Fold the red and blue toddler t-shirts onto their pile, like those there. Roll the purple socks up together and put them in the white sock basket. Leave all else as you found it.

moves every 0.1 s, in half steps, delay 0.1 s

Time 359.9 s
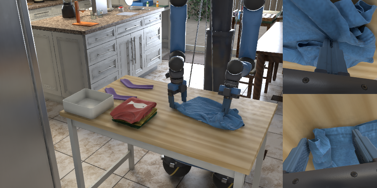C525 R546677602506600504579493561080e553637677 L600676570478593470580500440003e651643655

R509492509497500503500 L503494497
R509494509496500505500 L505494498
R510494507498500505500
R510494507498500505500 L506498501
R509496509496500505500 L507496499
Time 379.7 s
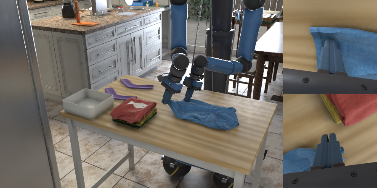C525 R525666581467594505438474574003e553626657 L559680615470595491564513425000e646642655

R502528490505494489500
R501528492505494489500
R501530492505494489500
R504536491503494488500
R505540494501494487500
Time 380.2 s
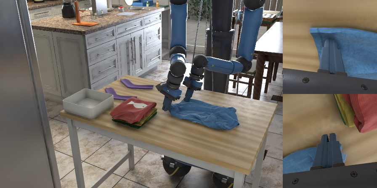C525 R526674579476597509431477569003e551623653 L559680615470595491565513425000e646642655

R502530496500494491500
R499518497500498496510
R500508500501500498506
R500502500500500500510
R500500500
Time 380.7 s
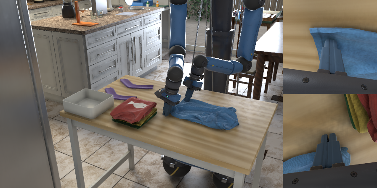C525 R527680578481598509428480567010e549622652 L559680615470595491565513425000e646642655

R500500500500500500508
R499498497
R499494497
R498482495
R499472493
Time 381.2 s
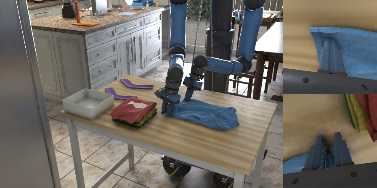C525 R526679577481598509428480567021e549621651 L559680615470595491564513425000e646642655

R504466495497504501500
R509462500493510501500
R514458508492514503500
R517458512494512504500
R510474507497508501500
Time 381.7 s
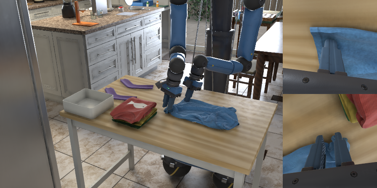C525 R529669578480598505434483573021e550623653 L559680615470595491564513425000e646642655

R504492502
R500500500500500500500
hold
hold
R501498507496514498503 L502502501
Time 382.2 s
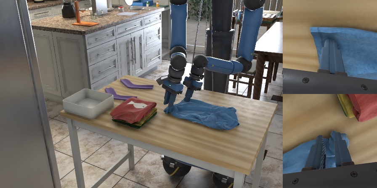C525 R530667578480598505436483575021e551624654 L559680615470595491564513425000e646642655

R503496512491528496500 L504504502
R502494516488532497500 L505504504
R503496519490532498500 L506504505
R503498517491532496500 L506504505
R503498517491532496504 L506504505
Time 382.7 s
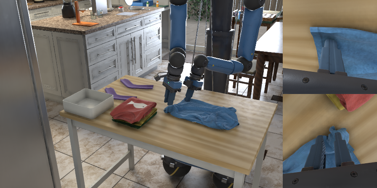C525 R530666582483599501457492590021e551627658 L560680616470595491564513425000e647642655

R503500519491534496500 L506504505
R504502521494534495500 L508504506
R504502521494534493500 L510504507
R504502521494534493500 L511504509
R504504521494532495500 L511504509
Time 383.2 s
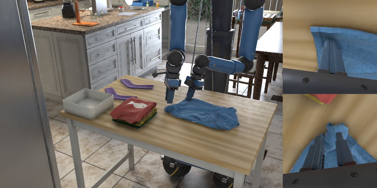C525 R531666588488599498487500599025e550630664 L562680617470595491564513425000e649642656

R504504521494532495503 L511504509
R502504521494534493500 L509504509
R502504521494534493504 L510504507
R500506520495534496500 L512504508
R501508518495536496500 L511504509
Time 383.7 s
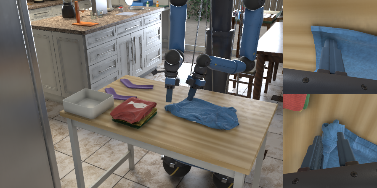C525 R532667593493600495519506598029e550634670 L564680619470595491564513425000e652643657

R502508516496536494500 L511504509
R502508516498536495500 L511504509
R499510517498536495500 L511504509
R500510515498532495500 L511504509
R500506509499520497500
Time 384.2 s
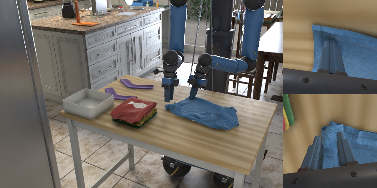C525 R532670598496600494552507585029e550636675 L567680622470595491564513425000e655643659

hold
R500500500
hold
R500498500 L502502501
R500490500 L502494501
R500476500e500482500 L502480501e500482500
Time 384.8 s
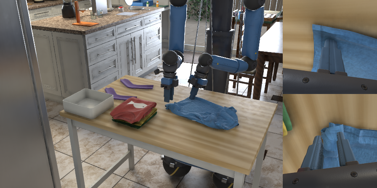C525 R532670599496600494557507582029e550636677 L567680622470595491564513425000e656642659

R500462500e500464500 L500462500e500464500
R500450500e501456498 L500450500e498456499
R500450500e499458497 L500450500e496458498
R500458500e500460500 L500456500e498460499
R500462500e500460500 L500460500e500460500
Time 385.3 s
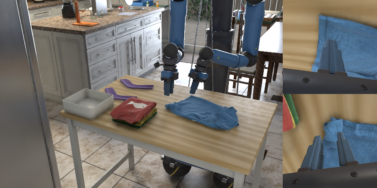C525 R532659599496600494557507582029e550628676 L567670622470595491565513425000e655634659

R502462501e500460500 L500460500e500460500
R500460500e500460500 L500460500e500460500
R500462500e499460502 L500462500e500460500
R500466500e501460503 L500466500e502460501
R502476501e502466505 L500478500e504464502
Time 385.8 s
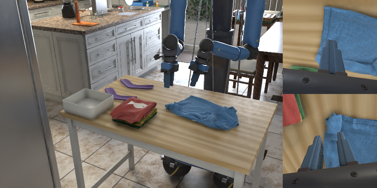C525 R532649599496600494557507582029e550617676 L567659622470595491564513425000e655623659

L500492500
hold
hold
R498498499
hold
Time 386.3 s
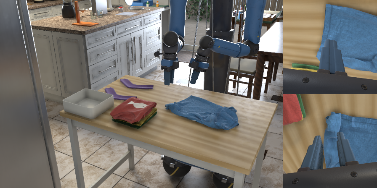C525 R532646599496600494556507582029e550612676 L567656622470595491565513425000e656619659

R501500503 L505498498500506500510
R504506506500502500500 L524498485497520497506
R505510509501504498500 L541500472497530492507
R508512512501506498500 L547502468498534490500
R509514515 L546504466497536492509
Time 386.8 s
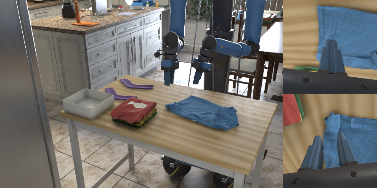C525 R533648600497600495558506581029e551613678 L573656618473596495552510415000e656619660

R510516517500504500500 L546504466497536492500
R512516518502504501500 L546504466495536491510
R515516520503504499500 L544504465495536491500
R516518523501506498500 L544504465495536491500
R520518524501506498500 L547506464495536491500
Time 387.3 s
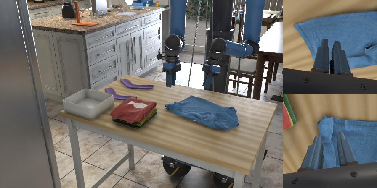C525 R536652605497600496561505579029e552615683 L584658609478598499524505403010e656619661

R525520527501506498497 L548506462495538491505
R533520530501506498497 L548508460496538489500
R538522532503506499500 L547510459496536489500
R544522533503506499500 L544510460495536491500
R544522533501506498500 L543512462495536491505
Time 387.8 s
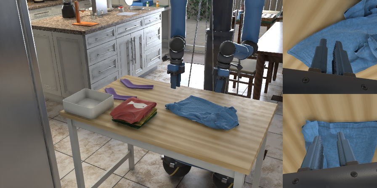C525 R544657612498600497566504575026e555617691 L597660599487599502489501401015e653619659

R544524533501506498500 L540514463495536491500
R545526531503506499500 L536514468497534492500
R543526526501506498500 L533516471497530492500
R541526525501506498497 L529518474496526494500
R542528523501504498500 L527520475496524494500
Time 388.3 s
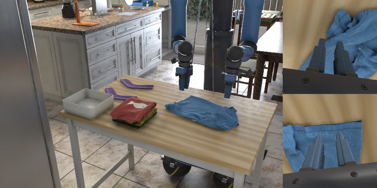C525 R556664620499600498570502571026e557618700 L608664589494600502458500409020e651619656

R543530521501504498500 L524520476496524494503
R545532522503506499500 L521524479498524495500
R540528518503506499500 L515522485498520495500
R523514508 L509512491499512497500
hold
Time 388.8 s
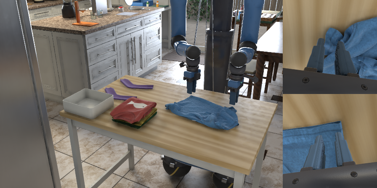C525 R568672626499600500574501568023e558619705 L614670583500600501439500421023e650619654

hold
hold
R499500502
hold
hold
